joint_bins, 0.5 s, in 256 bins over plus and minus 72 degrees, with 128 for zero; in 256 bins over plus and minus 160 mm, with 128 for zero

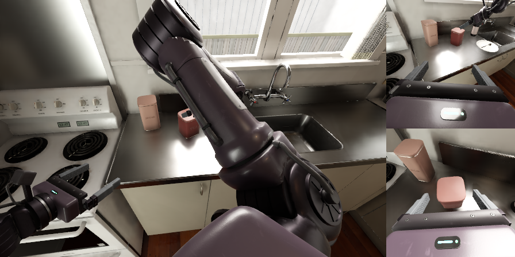R joints 124 6 118 111 57 -29 -10, 491 -554 170, 74 -23 -64, -29 -96 0, 110. L joints 70 44 -80 116 -25 -2 -105, 470 -97 208, 24 -89 -38, -97 -26 0, 110. Torso joints 775. Camera 110 -67 601, 47 -59 -66, -78 -63 0

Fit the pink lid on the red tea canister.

138 126 115 148 145 133 107 254 128 128 128 127 128 128 128 255 128
